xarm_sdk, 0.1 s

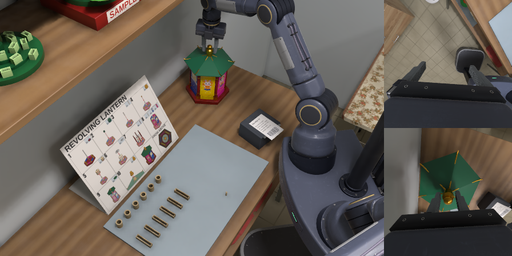R 321 -663 234, 0 0 -100, -91 41 0, 36. L 373 427 374, 0 0 -100, 0 -100 0, 110. Base. Camera 603 616 1257, -11 -64 -76, -99 15 1
right.set_servo_cartesian([320.9, -663.3, 233.8, -179.9, -0.2, -114.3])
right.set_gripper_position(278)
left.set_servo_cartesian([372.8, 426.8, 374.2, -180.0, 0.1, 0.0])
left.set_gripper_position(850)
base.move(0.0, 0.0, 0.0)

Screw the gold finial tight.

right.set_servo_cartesian([320.8, -663.4, 233.7, -179.9, -0.2, -114.4])
right.set_gripper_position(216)
base.move(0.0, -0.1, 0.0)
